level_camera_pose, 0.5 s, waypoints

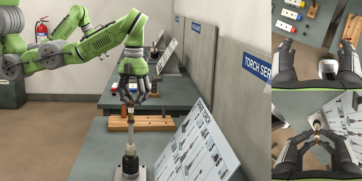R -5 307 996, 0 100 0, 89 0 -45, 13, tips 18 -14 147, 18 15 147, -18 10 145, -18 -10 145. L -189 267 1746, 44 89 14, 30 0 -95, 126, tips 18 74 147, 18 -74 147, -18 -74 147, -18 74 147. Base. Camera 1363, 0 26 97, 100 -1 0
R499577499500600500589500455013t500500500i500500500m500500500r500500500 L453567687544589514530500405126t500500500i500500500m500500500r500500500 B500500500

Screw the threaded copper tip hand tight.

R495577500500600500595500531022t500495500i500504500m500504500r500497500
